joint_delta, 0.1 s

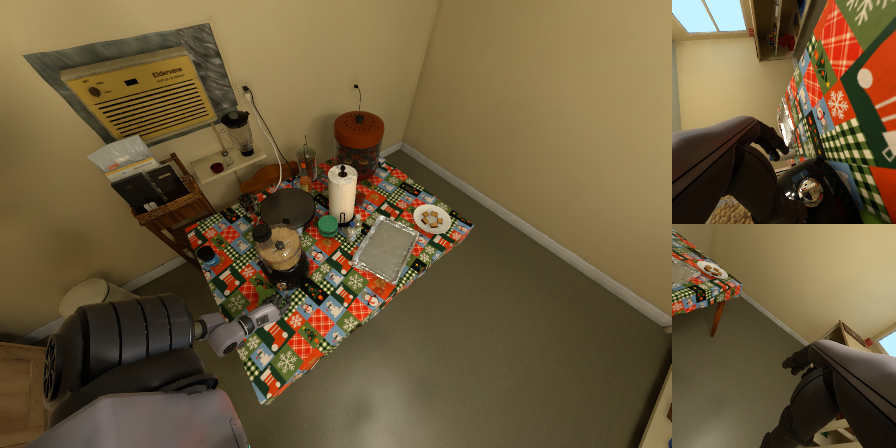R joints -38 64 133 18 -51 52, 360 -386 326, 0 0 -100, 100 0 0, 96, tips 15 -12 123, 26 105 124, 5 106 125, -16 106 122, -40 102 103. L joints -48 27 80 -145 -35 112, 178 410 110, 56 65 -52, -78 62 -7, 62, tips 15 -8 124, 24 -85 126, 5 -85 126, -11 -40 66, -27 -38 60. Torso joints 733. Base. Head 53 55. Camera 203 58 996, 35 46 -82, 80 -60 0

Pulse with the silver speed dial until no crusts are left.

done
